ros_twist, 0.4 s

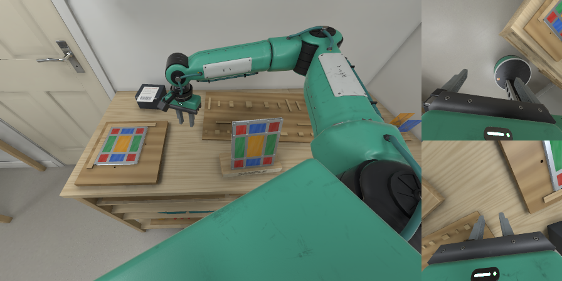R 552 -159 105, 1 0 -100, 73 68 1, 34. L 384 402 274, 0 0 -100, 0 -100 0, 110. Base. Head -28 52. Camera 121 -34 549, 54 -29 -79, -47 -88 0

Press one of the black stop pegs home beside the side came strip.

right_twist: {linear: {x: -0.050, y: -0.237, z: -0.001}, angular: {x: 0.00, y: -0.01, z: -0.44}}
right_gripper: {position: 0.034}
left_twist: {linear: {x: 0.000, y: -0.001, z: 0.000}, angular: {x: 0.00, y: 0.00, z: 0.00}}
left_gripper: {position: 0.110}
cmd_vel: {linear: {x: 0.000, y: 0.000}, angular: {z: 0.000}}
head: {pan: 0.00, tilt: 0.00}
